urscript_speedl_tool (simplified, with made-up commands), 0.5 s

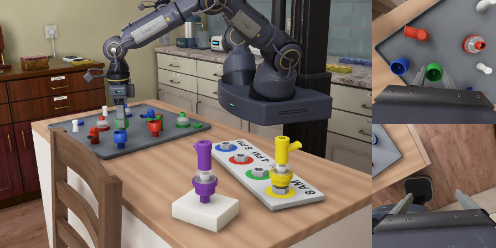R -99 184 1758, 0 100 0, -26 0 97, 110. L -207 364 1194, 0 100 0, -10 0 100, 39. Base. Camera 421, -1 30 95, 100 3 0

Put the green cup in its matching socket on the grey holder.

right: speedl(in_tool([-0.001, 0.000, 0.000, 0.00, 0.00, 0.00]), a=5)
right: rq_move(0)
left: speedl(in_tool([-0.142, -0.151, -0.062, 0.00, 0.00, 0.00]), a=5)
left: rq_move(174)
set_base([0.000, 0.000, 0.000])
